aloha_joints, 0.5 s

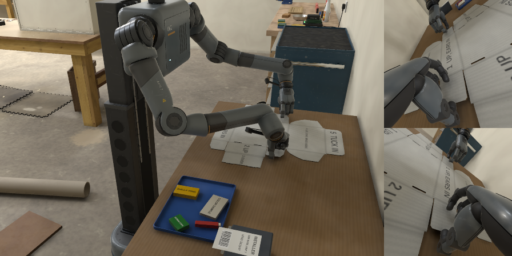R joints 25 17 -40 83 59 -57 -46, 527 34 12, 3 13 -99, 18 98 13, 26, tips 17 16 109, 26 73 109, 6 44 75, -13 40 67. L joints 10 44 -6 74 88 -75 -83, 504 381 11, 4 -11 -99, -32 94 -12, 27, tips 18 -16 109, 26 -73 109, 6 -44 75, -13 -40 67. Torso joints 728. Base. Camera 660 -1161 741, -34 82 -47, 93 37 -2
[0.180, 0.762, -0.102, 1.294, 1.535, -1.316, -1.446, 0.28, 0.018, -0.016, 0.109, 0.026, -0.073, 0.109, 0.006, -0.044, 0.075, -0.013, -0.040, 0.067, 0.434, 0.290, -0.700, 1.445, 1.026, -0.987, -0.811, 0.27, 0.017, 0.016, 0.109, 0.026, 0.073, 0.109, 0.006, 0.044, 0.075, -0.013, 0.040, 0.067, 0.728, 0.000, 0.000, 0.000]

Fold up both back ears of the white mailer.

[0.127, 0.783, -0.123, 1.566, 1.505, -1.284, -1.211, 0.10, 0.019, -0.024, 0.106, 0.026, -0.073, 0.109, 0.006, -0.044, 0.075, -0.013, -0.040, 0.067, 0.460, 0.297, -0.693, 1.554, 0.992, -1.059, -0.693, 0.09, 0.019, 0.023, 0.107, 0.027, 0.073, 0.109, 0.006, 0.044, 0.074, -0.013, 0.040, 0.068, 0.729, 0.000, 0.000, 0.000]
